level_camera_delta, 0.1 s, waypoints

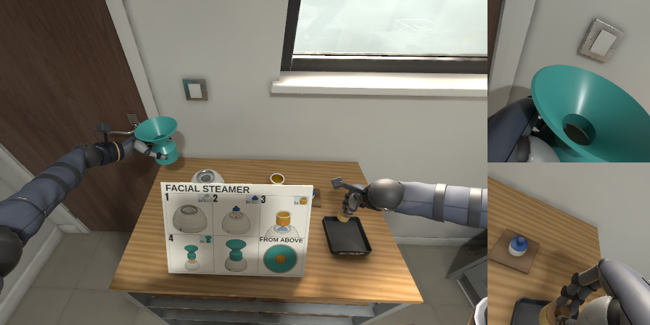R 336 604 387, -7 100 -6, 38 9 92, 7, tips 15 36 124, 24 58 125, 6 57 125, -10 43 56, -22 42 51. L -268 491 559, 87 48 10, 11 0 -99, 72, tips 15 -6 124, 21 -93 125, 4 -94 125, -13 -95 122, -28 -90 109. Base. Head -12 45. Camera 729, 0 71 71, 100 0 0

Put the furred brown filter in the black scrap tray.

R519528486499509500493t502512496i498493497m500496498r500500500l501499501 L501500501500499500485t502452489i499528498m500516499r501509501l500499500 B500500500 E500499
